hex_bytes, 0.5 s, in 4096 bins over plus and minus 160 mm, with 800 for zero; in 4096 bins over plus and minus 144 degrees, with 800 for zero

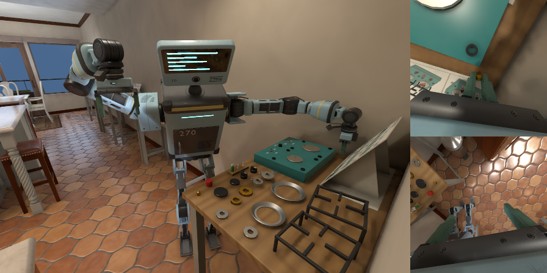R -317 147 665, 0 100 0, -98 0 -22, 110. L 747 449 915, 6 100 7, 65 -9 75, 14. Base. Camera 1343, -1 35 94, 100 2 0

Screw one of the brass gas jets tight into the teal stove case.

8008008008008008000008068425978017FF7F9FFA800800800
